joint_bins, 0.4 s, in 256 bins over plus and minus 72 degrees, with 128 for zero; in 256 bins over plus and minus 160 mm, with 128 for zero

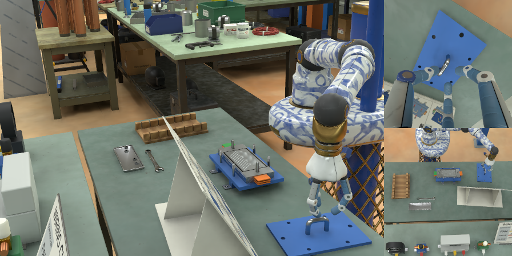R joints -82 75 -61 50 -121 -79 134, 374 545 81, 1 0 -100, 10 100 0, 36, tips 0 -28 146, 21 12 146, -22 13 146. Torso joints 593. Base. Camera 978 1385 703, -30 -88 -37, -94 34 -5

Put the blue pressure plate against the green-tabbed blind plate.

128 128 128 128 128 128 128 72 128 130 128 128 128 128 128 128 128 128 128 128 128
